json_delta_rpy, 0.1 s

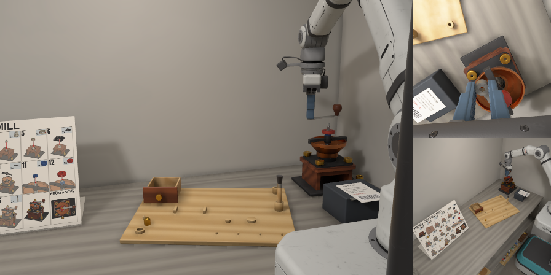R 675 -131 238, 0 0 -100, 89 -45 0, 16. Base. Camera -391 449 488, 94 -23 -26, -25 -97 -3

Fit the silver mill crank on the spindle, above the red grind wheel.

{"arm": {"position": {"x": 1.1, "y": -17.0, "z": -2.9}, "rotation": {"roll": 0.0, "pitch": -0.1, "yaw": 0.2}, "grip": 0.09}}
